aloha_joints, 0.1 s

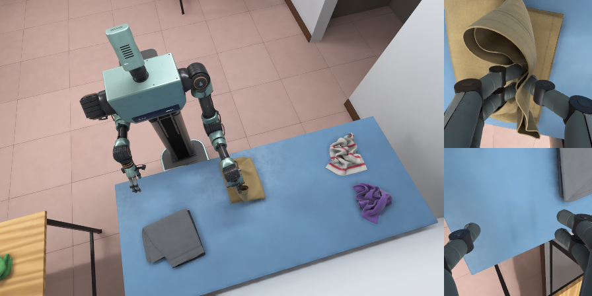R joints -37 -5 142 -5 -80 5, 314 -241 972, 42 -5 -91, 89 -14 42, 85, tips 0 -52 146, 12 51 147, -12 50 147. L joints 14 3 92 -6 -106 88, 489 288 927, 0 14 -99, 0 -99 -14, 0, tips 0 13 143, 12 -3 146, -12 -4 146. Torso joints 854. Base. Camera 836 131 2301, -39 10 -91, 32 95 -4
[0.245, 0.050, 1.609, -0.097, -1.853, 1.530, 0.00, 0.000, 0.013, 0.143, 0.012, -0.003, 0.146, -0.012, -0.004, 0.146, -0.646, -0.086, 2.485, -0.089, -1.398, 0.080, 0.68, 0.000, -0.052, 0.146, 0.012, 0.051, 0.147, -0.012, 0.050, 0.147, 0.854, 0.000, 0.000, 0.000]

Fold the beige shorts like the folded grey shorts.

[0.239, 0.013, 1.590, -0.133, -1.826, 1.533, 0.00, 0.000, -0.008, 0.132, 0.012, 0.018, 0.134, -0.012, 0.015, 0.135, -0.646, -0.085, 2.485, -0.088, -1.397, 0.081, 0.68, 0.000, -0.052, 0.146, 0.012, 0.050, 0.147, -0.012, 0.051, 0.146, 0.854, 0.000, 0.000, 0.000]
